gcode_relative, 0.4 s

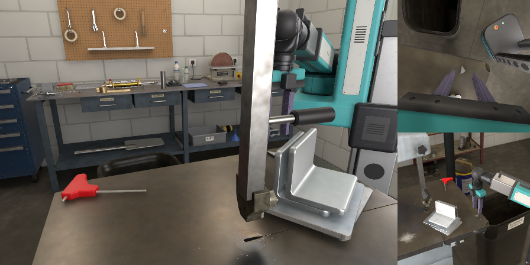R 114 605 1072, 0 0 -100, -63 -78 0, 55. Camera -24 1331 1311, 43 -84 -32, -89 -45 -1

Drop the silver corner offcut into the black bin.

G91 G1 X-0.7 Y1.0 Z-10.8 A0.0 B0.0 C-0.5 S46.6
